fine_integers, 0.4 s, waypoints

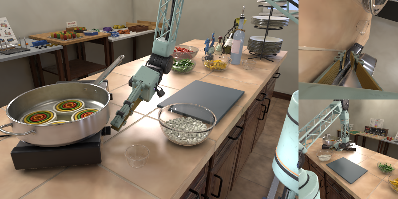R 485 -622 56, 90 6 -43, 39 36 85, 18. Base. Camera 1004 -106 493, -73 -53 -43, -59 81 0
48476,-62172,5589,11622,17718,8036,1773,0,0,0

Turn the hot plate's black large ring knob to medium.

48195,-62010,6274,11588,19029,6292,1772,-5,-4,2
